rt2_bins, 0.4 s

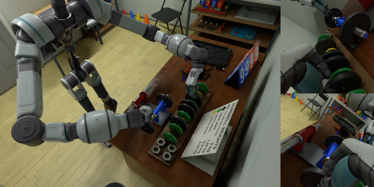R 613 -91 147, 0 4 -100, -10 99 4, 9, tips 23 41 153, 29 71 154, 5 71 154. L 772 265 148, 34 -1 -94, 2 100 0, 34, tips 22 -31 153, 30 -85 154, 6 -85 154. Base. Camera 990 -550 1090, -42 50 -75, 82 56 -9

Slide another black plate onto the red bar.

0 128 143 128 131 129 129 255 128 128 128 128 128 128 128 128 128 128 128 110 128 128 128 185 128 127 128 128 128 128 128 128 128 128 128 128
